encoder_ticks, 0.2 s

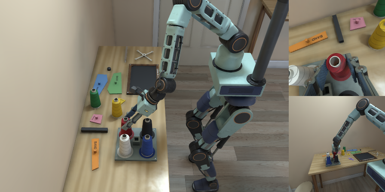R joints -18 45 31 111 -100 41 -56, 533 307 101, 59 0 -80, -1 -100 0, 45. Torso joints 391. Base. Camera 446 1174 1057, 1 -74 -67, -100 -1 1
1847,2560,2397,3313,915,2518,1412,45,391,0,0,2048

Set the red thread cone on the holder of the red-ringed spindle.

1848,2561,2397,3315,908,2513,1420,60,391,0,0,2048
